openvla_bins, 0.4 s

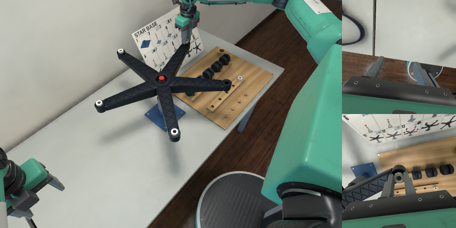R 71 -349 962, 0 59 81, 71 -57 42, 22. L -303 202 488, 4 57 82, 69 -61 39, 72. Base. Camera 843, -3 -57 -82

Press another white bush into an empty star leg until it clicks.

130 139 148 119 124 131 1 128 128 128 128 128 128 166 128 128 128
